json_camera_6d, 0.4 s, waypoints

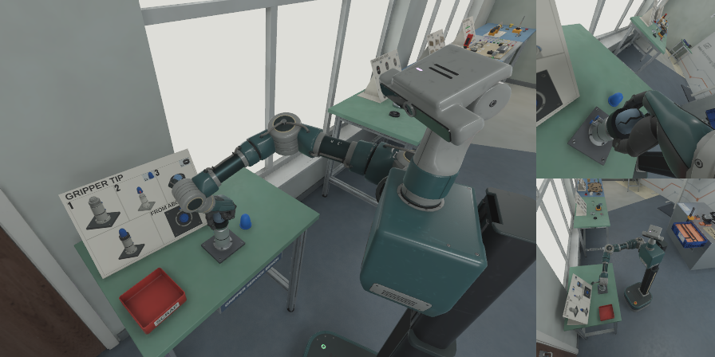R -159 142 948, -1 78 62, 64 -47 60, 50, tips 15 14 125, 24 81 126, 6 78 125, -10 40 63, -21 39 56. Base. Camera 844, 1 -78 -63
{"arm": {"position": [-0.159, 0.142, 0.948], "rotation": [-0.768, -0.406, 0.494, 0.640, -0.474, 0.605], "gripper": 0.050, "thumb": [0.015, 0.014, 0.125], "index": [0.024, 0.081, 0.126], "middle": [0.006, 0.078, 0.125], "ring": [-0.010, 0.040, 0.063], "little": [-0.021, 0.039, 0.056]}, "base": [0.000, 0.000, 0.000]}

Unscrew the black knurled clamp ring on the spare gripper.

{"arm": {"position": [-0.160, 0.138, 0.951], "rotation": [-0.973, 0.135, -0.187, -0.230, -0.609, 0.759], "gripper": 0.035, "thumb": [0.017, 0.044, 0.118], "index": [0.022, 0.064, 0.123], "middle": [0.006, 0.065, 0.122], "ring": [-0.010, 0.040, 0.058], "little": [-0.021, 0.039, 0.054]}, "base": [0.000, 0.000, -0.001]}
